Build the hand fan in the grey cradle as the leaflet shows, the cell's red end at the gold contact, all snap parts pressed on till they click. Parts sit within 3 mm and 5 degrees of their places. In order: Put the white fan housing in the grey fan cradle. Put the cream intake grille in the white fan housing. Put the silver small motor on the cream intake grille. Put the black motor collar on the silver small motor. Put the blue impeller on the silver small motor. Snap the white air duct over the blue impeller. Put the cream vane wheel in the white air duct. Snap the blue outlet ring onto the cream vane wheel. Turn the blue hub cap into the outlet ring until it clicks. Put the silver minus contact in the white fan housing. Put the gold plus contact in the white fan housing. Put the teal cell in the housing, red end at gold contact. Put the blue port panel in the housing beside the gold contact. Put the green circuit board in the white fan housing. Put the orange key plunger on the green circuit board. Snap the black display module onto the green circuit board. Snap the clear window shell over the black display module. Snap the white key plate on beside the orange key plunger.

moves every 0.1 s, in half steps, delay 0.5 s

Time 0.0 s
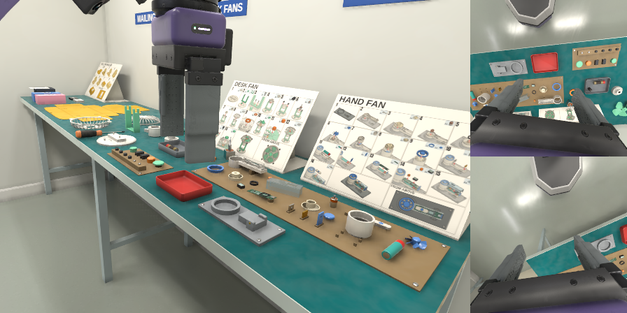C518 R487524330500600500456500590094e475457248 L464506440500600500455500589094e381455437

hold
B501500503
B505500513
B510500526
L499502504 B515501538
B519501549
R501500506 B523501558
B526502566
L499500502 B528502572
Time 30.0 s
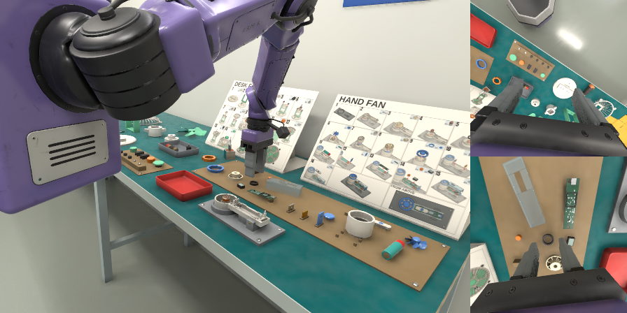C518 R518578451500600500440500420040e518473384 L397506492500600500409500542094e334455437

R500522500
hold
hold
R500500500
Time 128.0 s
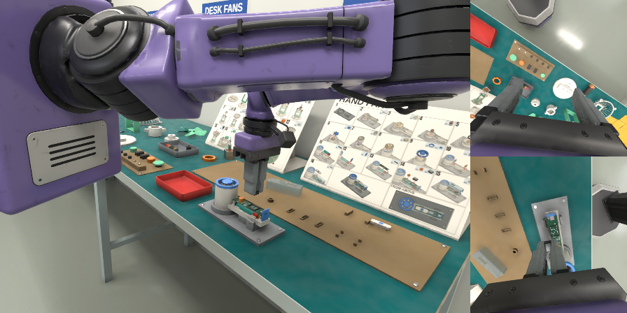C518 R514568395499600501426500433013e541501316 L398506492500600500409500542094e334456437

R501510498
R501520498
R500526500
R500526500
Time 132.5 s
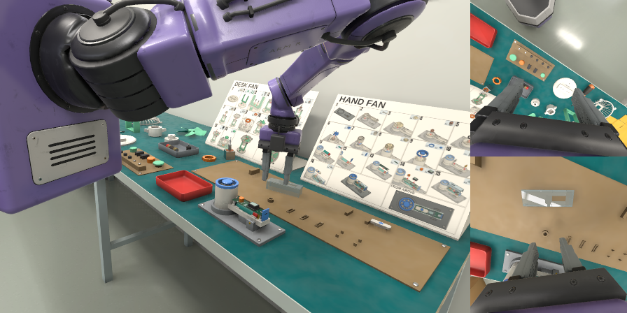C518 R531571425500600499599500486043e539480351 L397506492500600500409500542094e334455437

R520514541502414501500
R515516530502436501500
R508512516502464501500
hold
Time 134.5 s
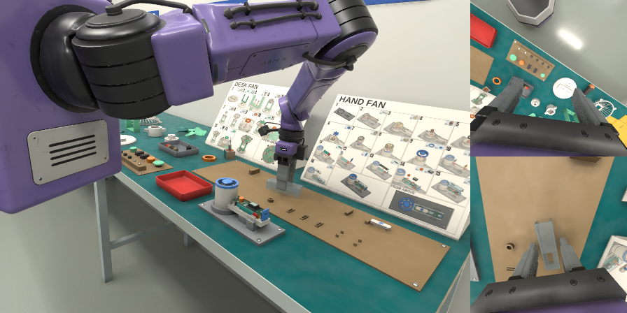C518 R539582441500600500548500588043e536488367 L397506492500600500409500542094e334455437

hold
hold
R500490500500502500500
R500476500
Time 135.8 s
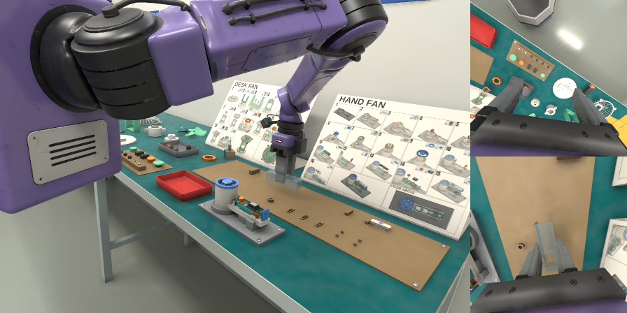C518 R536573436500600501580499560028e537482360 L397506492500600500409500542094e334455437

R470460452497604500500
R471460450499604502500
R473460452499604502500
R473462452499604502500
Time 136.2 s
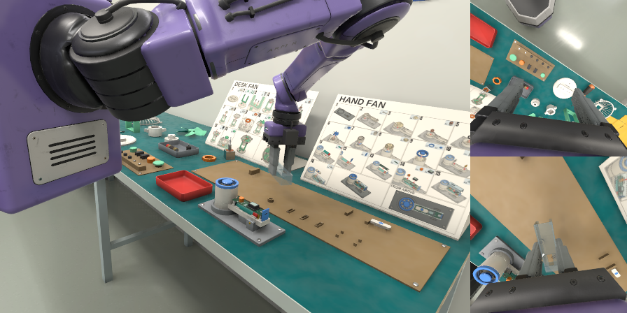C518 R532566428500600501600500508028e538478350 L397506492500600500409500542094e334455437

R473460452497604500500
R470460452497604500500
R470460452497604500500
R470462452497604500500e504532449
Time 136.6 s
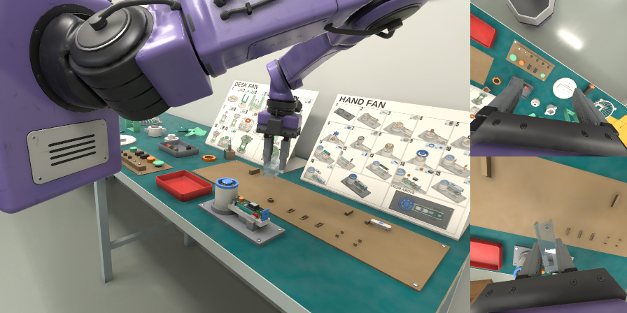C518 R526559420500600501584500446028e539477339 L397506492500600500409500542094e334455437

R473462452498604499500e509556453
R473462452498604499500e511570456
R473464452500604500500e506564460
R476486454499598502500e503560465
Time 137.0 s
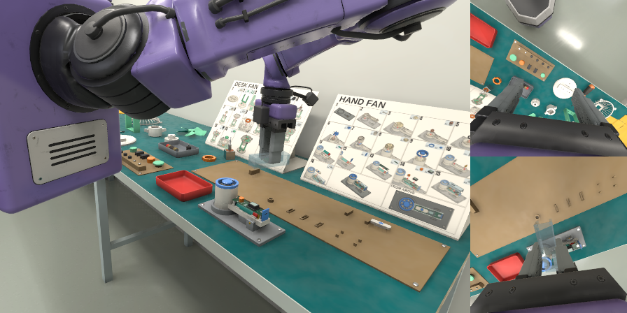C518 R521551410500600501526501404028e539479329 L397506492500600500409500542094e334455437

R477518459499586502500e500556473
R484548471497564500500e501546481
R492568484497536500500
R497576493
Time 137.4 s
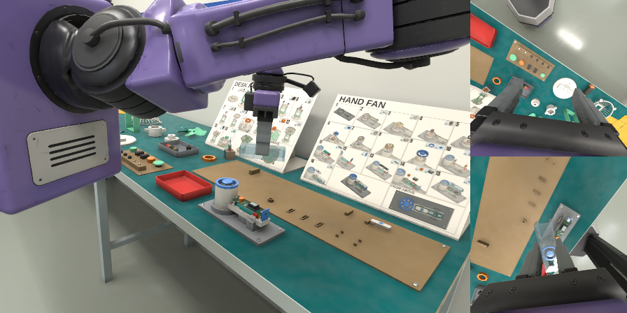C518 R516545403500600501471501404028e541490321 L397506492500600500409500542094e334455437

R500578497
R498572499
R500560500
R500542500
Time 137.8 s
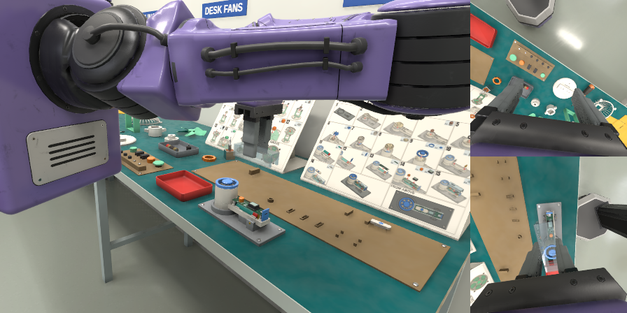C518 R513549396500600500429500430028e541498317 L397506492500600500409500542094e334455437

hold
hold
hold
R500500500
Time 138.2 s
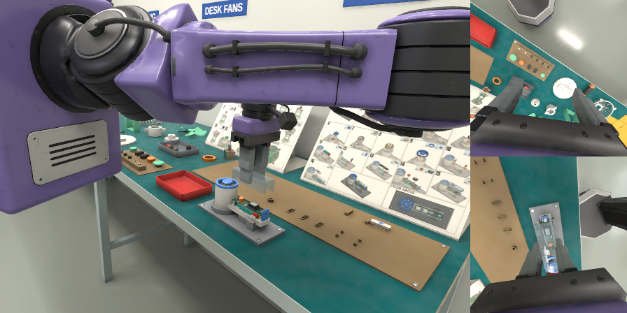C518 R512562395500600499427499432028e541500317 L397506492500600500409500542094e334455437

hold
R500502500498500503500
R500504503493500507500
R502508504488500514500
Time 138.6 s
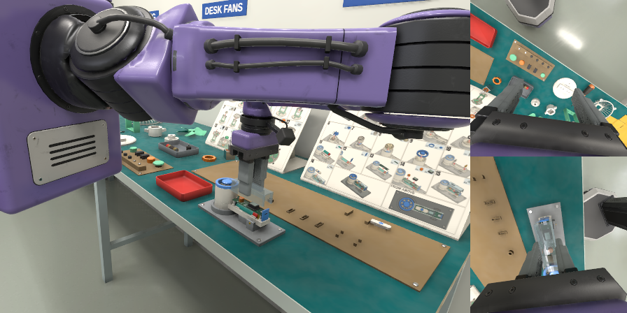C518 R512566395500600500427500432028e541500317 L397506492500600500409500542094e334455437

R504512505485500518500
R502512504486500517500
R503510502490500510500
R500508497
R496504495
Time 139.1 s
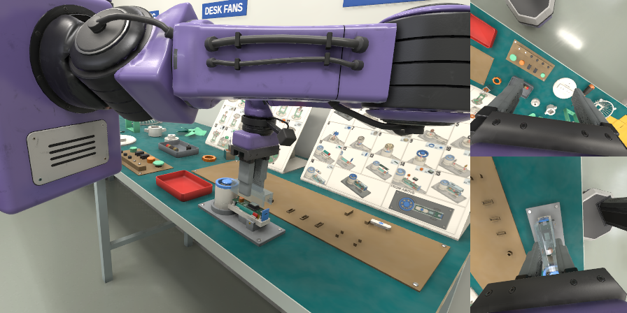C518 R513567396494600495427492432028e541498320 L397506492500600500409500542094e334455437

R496504495502500497500
R497504498509500491500
R498508499513500485500
R500508500518500481500
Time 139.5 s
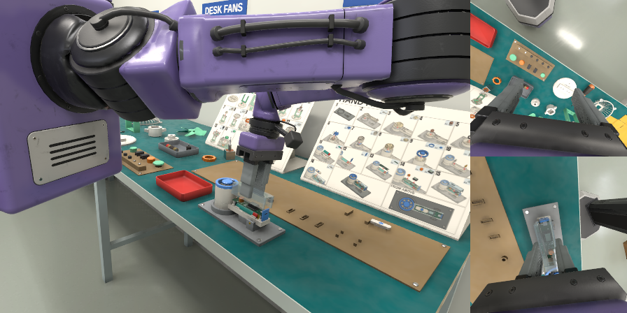C518 R513569396488599489428484433028e542495324 L397506492500600500409500542094e334455437

R500512500516500484500
R498520499
R498526499
R500528500
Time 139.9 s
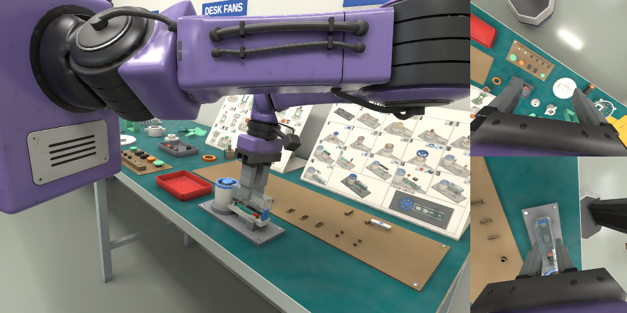C518 R512570396493599493427490432028e542497321 L397506492500600500409500542094e334455437

R500526500
R500524500
R500524500500500500500
R500524500
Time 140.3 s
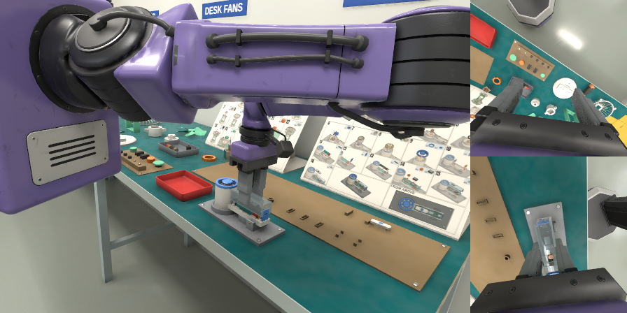C518 R512573395500600500427500432028e541500319 L397506492500600500409500542094e334455437

R500520500
R500514500
R500506500
R500500500
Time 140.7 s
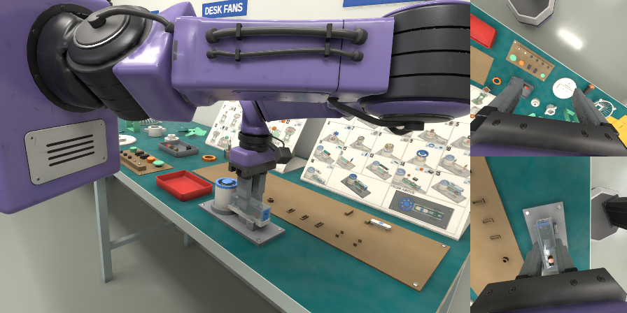C518 R512575396500600500427500432028e542499320 L397506492500600500409500542094e334455437

R500496500
hold
hold
hold
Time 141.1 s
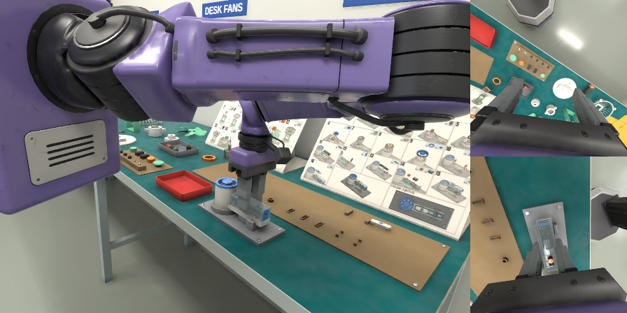C518 R512575396500600500427500432028e542499320 L397506492500600500409500542094e334455437

R500496500500500500510
R500496500500500500508
hold
hold
R500494500
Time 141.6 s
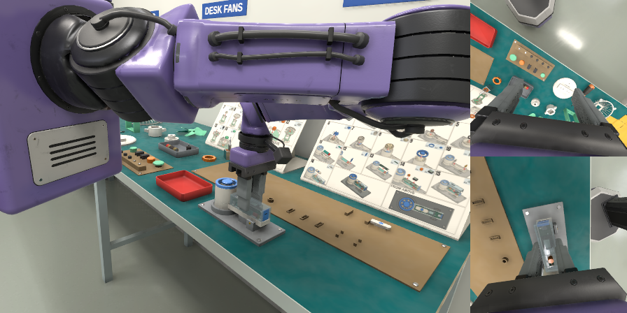C518 R512575396500600500427500432028e542500320 L397506492500600500409500541094e334455437

R500478500
R500452500
R503422500
R524416500
R559434503
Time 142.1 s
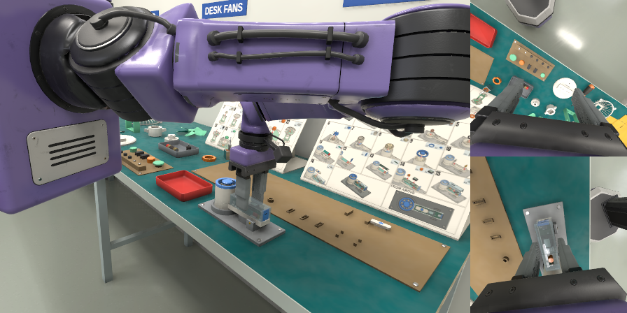C518 R512575396500600500427500432036e541500319 L397506492500600500409500542094e334455437

R593466504500498500500
R613500506
R620522506500498500492
R623532506498498499500
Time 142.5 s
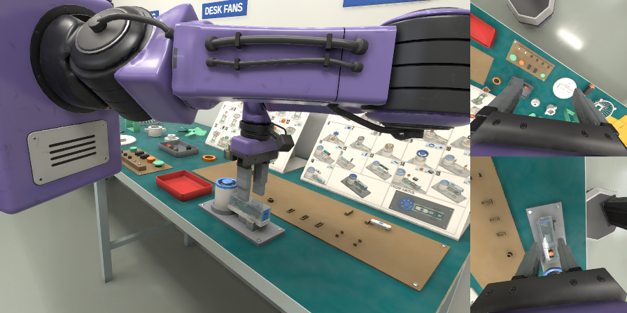C518 R513565396500600500427500432036e541501316 L397506492500600500409500542094e334455437

R623532506
R623532506498496499500
R623532506
R624532504
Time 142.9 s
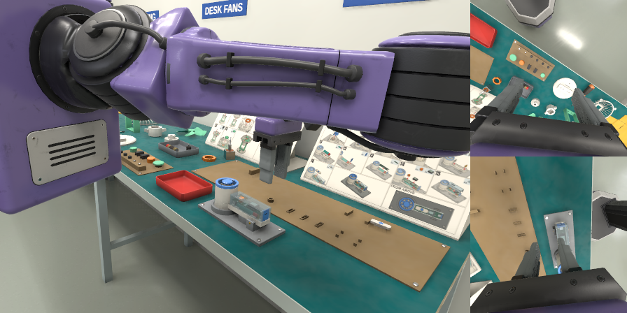C518 R532560397499600501427500431029e540506313 L397506492500600500409500542094e334455437

R624534504500498497500
R623532506
R620532506502498497500
R616532506502498497500
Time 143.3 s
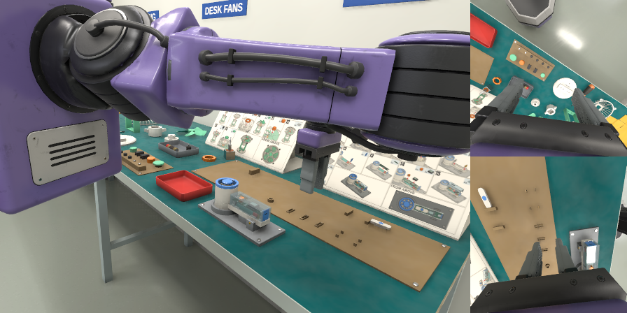C518 R550565398499600500429499430028e540502316 L397506492500600500409500542094e334455437

R599532506
R573530505
R542522503
R519512501501498498500
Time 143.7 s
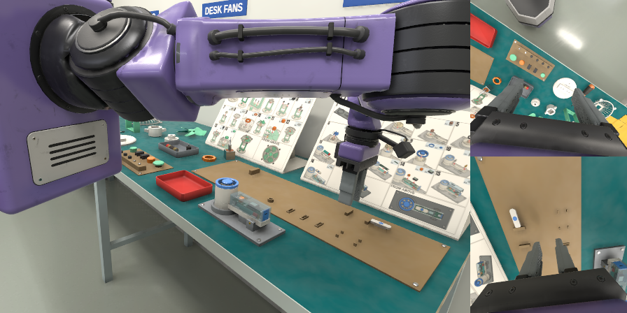C518 R572571399499600499429499429028e542495325 L397506492500600500409500542094e334455437

R507504500
hold
hold
hold
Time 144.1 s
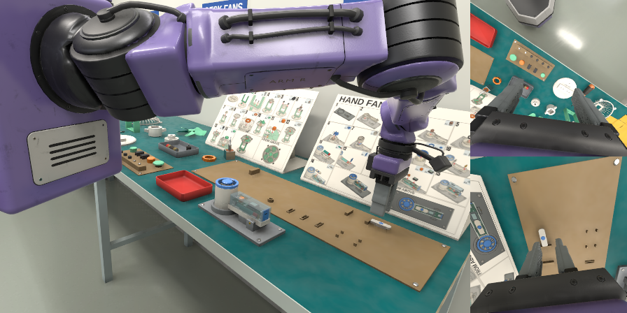C518 R588577399499600500430499429028e543494335 L398506492500600500409500542094e334455437

R500508500
R500518500
R500528500
R500532500
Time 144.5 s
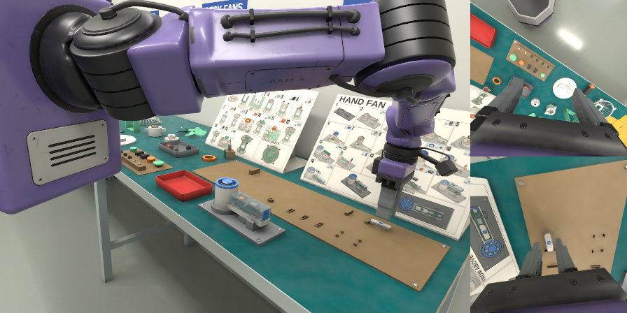C518 R590577400500600500431500428028e543494335 L397506492500600500409500542094e334455437

R500528500
R500520500
hold
hold
hold
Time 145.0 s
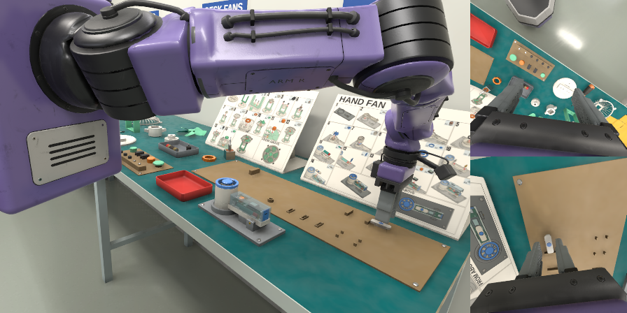C518 R590582400500600500431500428028e543495337 L397506492500600500409500542094e334455437

R500500500500500500478
hold
hold
hold
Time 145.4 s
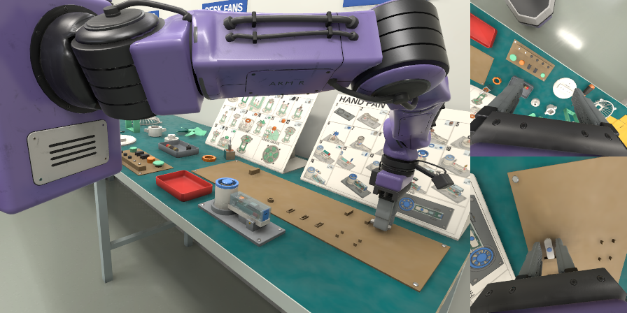C518 R590584400500600500431500428028e544496338 L397506492500600500409500542094e334455437

R498498499
R498482499
R496462499
R483434500
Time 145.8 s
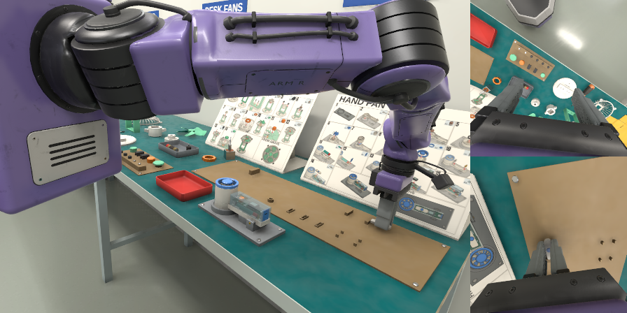C518 R590584400500600500430500428013e543496338 L397506492500600500409500542094e334455437

R461418500500502500500
R422432499
R389458498
R370480497497502500500
R365486498
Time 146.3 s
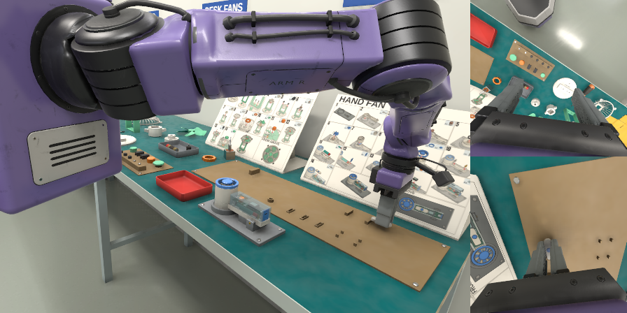C518 R589580399500600500431500428013e543494335 L398506492500600500409500542094e334455437

R364490499499504502500
R362488498
R362490498
R363488497499502502500
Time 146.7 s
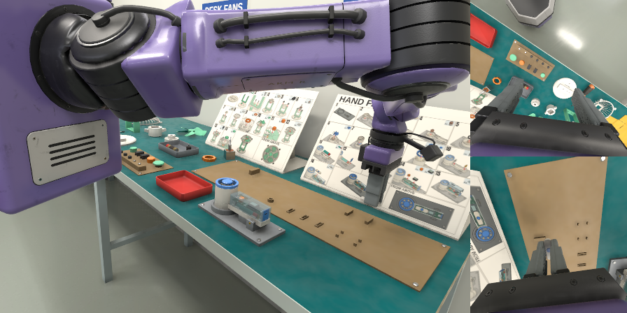C518 R572569399501600501430501429013e542496323 L397506492500600500409500542094e334455437

R363490497
R363490497499502502500
R365492498500502503500
R375496497500502503500
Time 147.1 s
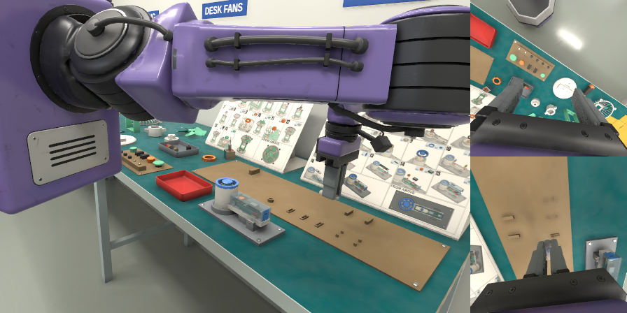C518 R551567399501600500429501430013e541502316 L397506492500600500409500542094e334455437

R402508497500502503500
R435518498
R467518499
hold
